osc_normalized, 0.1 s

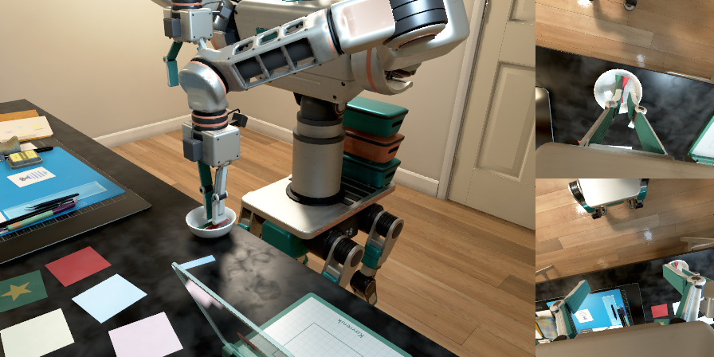R 495 7 979, 0 0 -100, 0 100 0, 144. L 609 220 803, 1 0 -100, 0 100 0, 14. Camera 1064 839 1244, -63 -65 -43, -72 69 1

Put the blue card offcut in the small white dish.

[0.000, 0.000, 0.000, 0.000, 0.000, 0.000, -1.00, 0.087, 0.054, 0.021, -0.002, 0.004, -0.061, 0.51]
